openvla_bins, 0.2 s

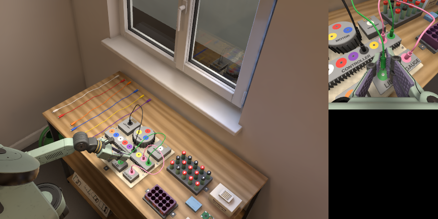R -199 233 1578, 75 35 56, 18 71 -68, 12. Base. Camera 2170, 4 -70 -71

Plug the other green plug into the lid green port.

128 128 128 128 128 128 20 128 128 128
